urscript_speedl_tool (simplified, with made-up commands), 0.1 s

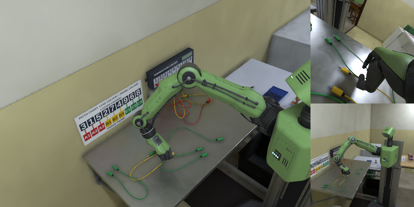R -39 985 778, 4 100 9, 68 4 -74, 9, tips 17 30 106, 18 64 108, 6 44 74, -10 40 66. Base. Camera 1030, -5 65 76, 100 8 0

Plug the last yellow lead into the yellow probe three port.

speedl(in_tool([0.073, 0.007, 0.052, -0.28, 0.09, 0.06]), a=5)
rq_move(230)
set_thumb([0.000, 0.000, 0.000])
set_index([0.000, 0.000, 0.000])
set_middle([0.000, 0.000, 0.000])
set_ring([0.000, 0.000, 0.000])
set_base([0.000, 0.000, 0.00])
